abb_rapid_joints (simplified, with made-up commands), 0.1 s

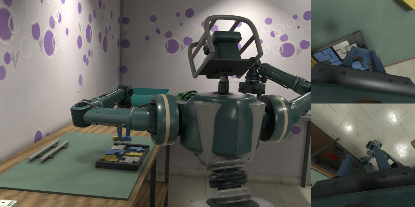R joints 115 64 -80 117 -64 113 -69, 341 -271 221, -1 0 -100, -78 -62 1, 57. L joints 83 61 -73 105 89 -101 77, 447 304 76, 1 0 -100, 56 -83 0, 40. Torso joints 263. Base. Camera -1118 485 499, 96 -20 -17, -20 -98 3
T_ROB_R: MoveAbsJ [114.8,63.8,-80.1,117.2,-63.6,112.7,-68.9], v10, fine, tool0;
T_ROB_R: g_MoveTo 57.3;
T_ROB_L: MoveAbsJ [83.2,60.7,-72.9,104.6,89.2,-101.5,77.0], v10, fine, tool0;
T_ROB_L: g_MoveTo 40.2;
Set_torso [262.6];
Set_base [0.0,0.0,0.0];

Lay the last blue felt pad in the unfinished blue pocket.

T_ROB_R: MoveAbsJ [114.9,63.7,-80.0,117.0,-63.5,112.9,-68.8], v10, fine, tool0;
T_ROB_L: MoveAbsJ [83.8,59.0,-73.5,110.5,91.1,-101.4,62.4], v300, fine, tool0;
T_ROB_L: g_MoveTo 37.8;
Set_torso [261.4];
Set_base [0.1,0.0,0.0];
